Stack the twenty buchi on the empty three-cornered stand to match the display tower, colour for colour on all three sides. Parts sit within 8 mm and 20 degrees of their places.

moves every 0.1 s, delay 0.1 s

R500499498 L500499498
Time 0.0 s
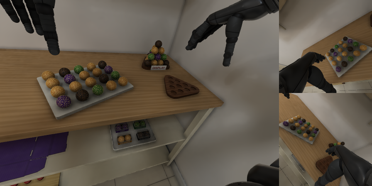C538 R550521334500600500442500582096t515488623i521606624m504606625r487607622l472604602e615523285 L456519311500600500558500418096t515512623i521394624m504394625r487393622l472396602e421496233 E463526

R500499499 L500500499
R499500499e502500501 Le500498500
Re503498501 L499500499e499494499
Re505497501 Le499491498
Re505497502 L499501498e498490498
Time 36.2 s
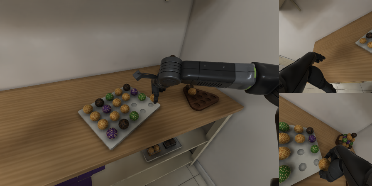C539 R521590357500600500498500600024t515519624i515572626m506544564r490541557l479541552e595536307 L412550274500600500568500427096t515512623i521394624m504394625r487393622l472396602e366525215 E485533

R552495525e527506478
R553495525e525507480
R553495525501501500500m500501500r500502499e521507482
R552496525e517507484
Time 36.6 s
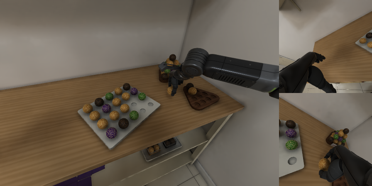C539 R546587369500600500499500600025t515519624i515572626m506545563r490542556l478542551e609539296 L412550274500600500568500427096t515512623i521394624m504394625r487393622l472396602e366525215 E485533

R552496525
R553495525500501500500
R552495525
R552496526
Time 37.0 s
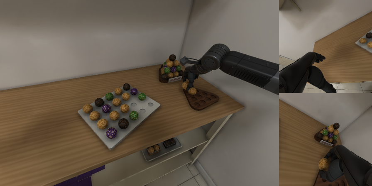C539 R568586380499600499500501600025t515519624i515572626m506545563r490543556l478542551e614542291 L412550274500600500568500427096t515512623i521394624m504394625r487393622l472396602e366525215 E485533

R548503524501501499500
R545512522e500502502
R534522516
R521527510501501500500
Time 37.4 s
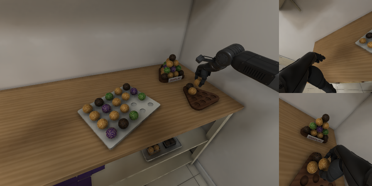C539 R585589389500600500501500600025t515519624i515572626m506545563r490543556l478542551e614543291 L412549274500600500568500427096t515512623i521394624m504394625r487393622l472396602e366525214 E485533

R509527503
R502518500
R499509499
R499503499
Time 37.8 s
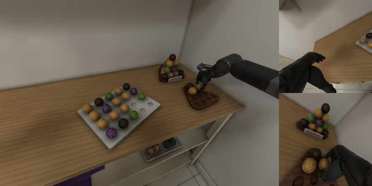C539 R589599390500600500501500600025t515519624i515572626m506545563r490543556l478542551e614546291 L412549274500600500568500427096t515512623i521394624m504394625r487393622l472396602e366525214 E485533

hold
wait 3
R499498499
R498497499
hold
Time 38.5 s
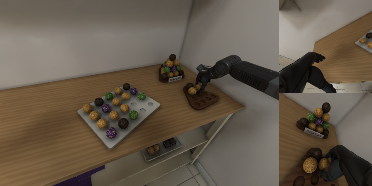C539 R589600390500600500501500600025t515519624i515572626m506545563r490543556l478542551e614546291 L412549274500600500568500427096t515512623i521394624m504394625r487393622l472396602e366525214 E485533

R499498500
hold
hold
R498502499t500506500i500494499
R496504499t500502500i500498500
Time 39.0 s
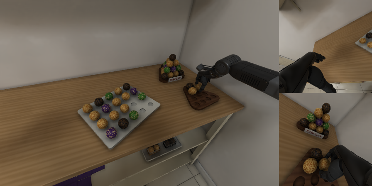C539 R589599390500600500501500600025t515519624i515572626m506545563r490543556l478542551e614546291 L412549274500600500568500427096t515512623i521394624m504394625r487393622l472396602e366525214 E485533

R497504499t500499500i500501500
Ri500501500
Rt500498500i500502500
R499496499t500498500i500502500
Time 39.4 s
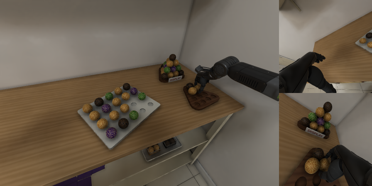C539 R588601390500600500501500600028t515516624i515575626m506545563r490543556l478542551e614547292 L412549274500600500568500427096t515512623i521394624m504394625r487393622l472396602e366525214 E485533

R498489499t500494500i500507500m500499502r500499502l500499501
R495480499t500492500i500510500m500498506r500498504l500499503
R483474496500499500500t500495500i500507500m500498507r500497505l500499503
R469473493m500499507r500499506l501499505
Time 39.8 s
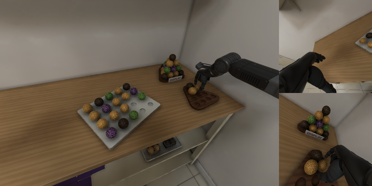C539 R585595390500600500501500600039t515509624i515584626m506543568r490541560l478540553e613545292 L412549274500600500568500427096t515512623i521394624m504394625r487393622l472396602e366525214 E485533

R454478490500498500500m500500505l500499503e493488506
R446488489r500500504l500500503e488489511
R442494488499498500500m500501502l500500502e485491514
R441496488499498500500r500500502e482492516
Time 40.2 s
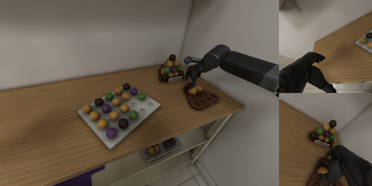C539 R567589387500600500499500600039t515509624i515584626m506543573r490540565l478540557e611542294 L412550274500600500568500427096t515512623i521394624m504394625r487393622l472396602e366525215 E485533

R443497488500498500500m500500501r500500501l501500501e480492517
R443497488500498500500l501500501e478492517
R442497488500498500500e474492519
R442496488500498500500l500499501e471492519
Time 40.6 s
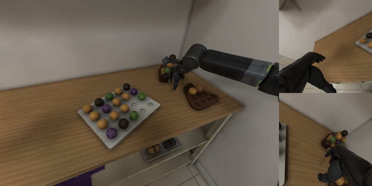C539 R543588382500600500496500600039t515509624i515584626m506543574r490540566l479540559e602539301 L412550274500600500568500427096t515512623i521394624m504394625r487393622l472396602e366525215 E485533

R443497488500498500500e470493518
R442497487500498500500e466492518
R443498487500498500500e462493518
R443496488500498500500e460492516
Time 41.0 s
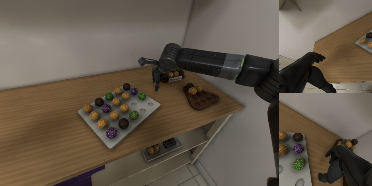C539 R518587377500600500493500600039t515509624i515584626m506543574r490540566l479539560e589535309 L412550274500600500568500427096t515512623i521394624m504394625r487393622l472396602e366525214 E485533

R442496488500498501500
R443497488500498501500
R448501489500498500500
R454504490500498500500e463500507
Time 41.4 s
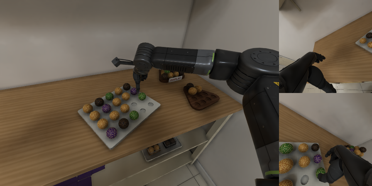C539 R494587373500600500491500600039t515509624i515584626m506543574r490540566l479539560e572533316 L412550274500600500568500427096t515512623i521394624m504394625r487393622l472396602e366525214 E485533

R467507492e472499504
R481508495501499501500e483503503
R493506497e493504502
R499501499
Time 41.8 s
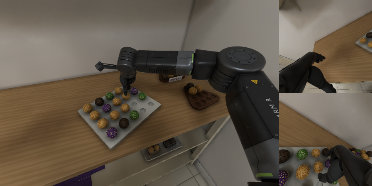C539 R482590370500600500489500599039t515509624i515584626m506543574r490540566l479539560e560533318 L412550274500600500568500427096t515512623i521394624m504394625r487393622l472396602e367525214 E485533

hold
hold
hold
hold
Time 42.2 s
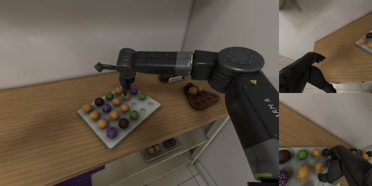C539 R481590370500600500489500599039t515509624i515584626m506543574r490540566l479539560e559533318 L412549274500600500568500427096t515512623i521394624m504394625r487393622l472396602e366525214 E485533

R502499500
R503499500
hold
hold
hold
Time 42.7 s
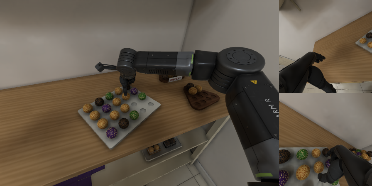C539 R482590370500600500489500599039t515509624i515584626m506543574r490540566l479539560e560534318 L412549274500600500568500427096t515512623i521394624m504394625r487393622l472396602e366525214 E485533

R501513499t500504500i500497500
R501525499
R502528499t500504500i500497500
R501519499500500500500t500504500i500496500
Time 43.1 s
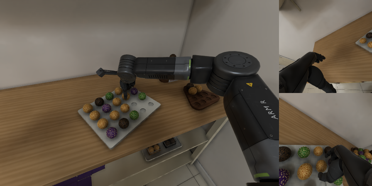C539 R482598370500600500489500599034t515513624i515581626m506543574r490540566l479539560e560538319 L412549274500600500568500427096t515512623i521394624m504394625r487393622l472396602e366525214 E485533

R501510499i500495500
R501503499t500504500i500494500
Rt500504500i500494500
Rt500504500i500493500
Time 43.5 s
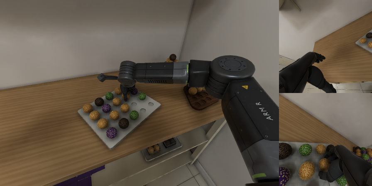C539 R482601370500600500488500599028t515516625i515575626m506543574r490540566l479539560e560539319 L412549274500600500568500427096t515512623i521394624m504394625r487393622l472396602e366525214 E485533

R501498500t501500500i500497500
R501491500t501504499i501494498m500500499r500500499l500500499
R503481499t501510499i501490498m500500497r500500497l501500497
R510471499500504500500i501492498e505483496
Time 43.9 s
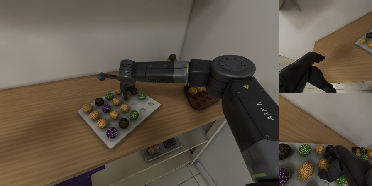C539 R482599370500600500489500599026t515516624i515572625m506543574r490540565l479539559e560539319 L412549274500600500568500427096t515512623i521394624m504394625r487393622l472396602e366525214 E485533

R519466500500508500500t500510499i500492499m500500497r500500497l501501497e510479494
R533469502500511500500m500500497r500500497l501501497
R546479503500514500500m500500497r500500497
R554489504500516500500i501491498m500500497r500500497l500500498
